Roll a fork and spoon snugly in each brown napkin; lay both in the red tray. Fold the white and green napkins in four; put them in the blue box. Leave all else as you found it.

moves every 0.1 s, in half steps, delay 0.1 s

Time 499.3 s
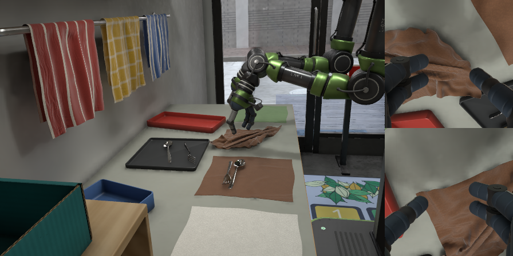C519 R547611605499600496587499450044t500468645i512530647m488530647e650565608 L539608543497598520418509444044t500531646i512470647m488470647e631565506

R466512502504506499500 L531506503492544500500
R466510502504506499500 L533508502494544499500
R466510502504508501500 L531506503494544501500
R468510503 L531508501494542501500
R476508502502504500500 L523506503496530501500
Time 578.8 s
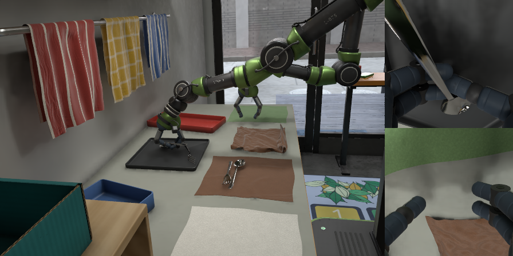C519 R558620619500600500595500468050t500466645i512533647m488533646e661577609 L471627550495599511403498475000t500505628i512495630m488495630e568541526

hold
hold
L502502501t500501500m500500499
L504506501t500502501i500498500m500498500
L504510501t500507501i500494500m500493500
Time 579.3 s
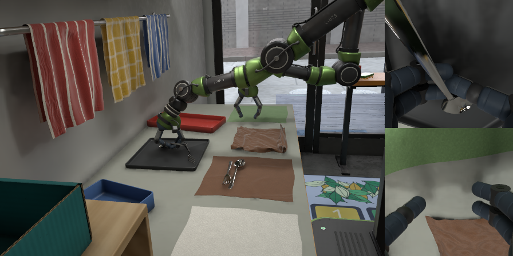C519 R558620619500600500595500468050t500466645i512533647m488533646e661577609 L471627550495599511403498475000t500505628i512495630m488495630e568541526

L504512501t500505501i500495501m500495501
L504512501t500509501i500491501m500492501
L504510501t500504500i500496500m500496500
Lt500507500i500493500m500493500
L504500501t500503500i500497500m500496500
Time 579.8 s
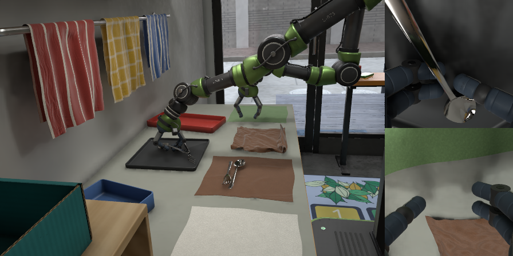C519 R558620619500600500595500468050t500466645i512533647m488533646e661577609 L471630550496599511403499475010t500514630i512487631m488487631e566537526

Lt500506500i500493500m500493500
L504494501i500496500m500496500
Lt500506500i500493500m500494500
L504496501t500503500i500496500m500497500
L504496501t500506500i500494500m500494500
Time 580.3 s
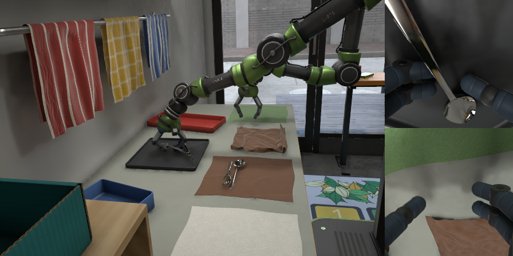C519 R558620619500600500595500468050t500466645i512533647m488533646e661577609 L471629550495599511403498475023t500521630i512481630m488480631e565537526

L502494501t500504500i500497500m500496500
Lt500506500i500494500m500494500
L504496501t500503500i500497500
L504494501t500505500i500494500m500494500
L504494499i500496500m500497500
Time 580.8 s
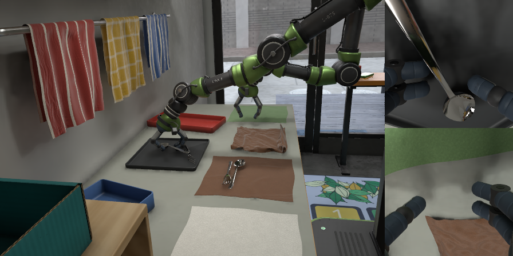C519 R558620619500600500595500468050t500466645i512533647m488533646e661577609 L470629550495599511403498475037t500528630i512474631m488473631e566537526

L504494499t500506501i500494501m500495501
L502492500t500503500i500497500m500497500
L502492501t500506505i500494505m500494505
L502492501
L502492501t500506507i500494507m500495506
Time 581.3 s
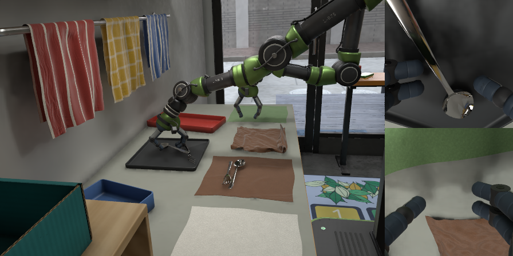C519 R558620619500600500595500468050t500466645i512533647m488533646e661577609 L470627550495599511403498475049t500534631i512467632m488468632e567539526

L502492500i500497505m500497505
L502492500t500505507i500496507m500496507
R504500501 L503492497t500500501i500500501m500500501
R516498498 L515486492t500499499i500501499m500501499
R528494496 L529478483t500495494i500505494m500504494
